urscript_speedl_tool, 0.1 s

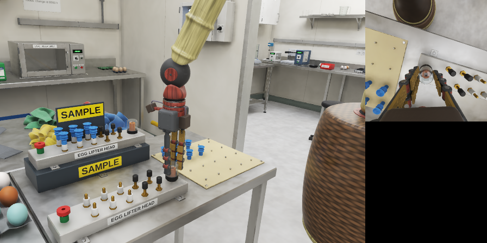R -14 387 768, 0 100 0, -49 0 -87, 36. Base. Camera 1319, 1 31 95, 100 -5 0

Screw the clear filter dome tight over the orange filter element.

speedl(in_tool([0.000, 0.000, 0.000, 0.00, 0.04, -0.01]), a=5)
rq_move(253)
set_base([0.000, 0.000, 0.00])
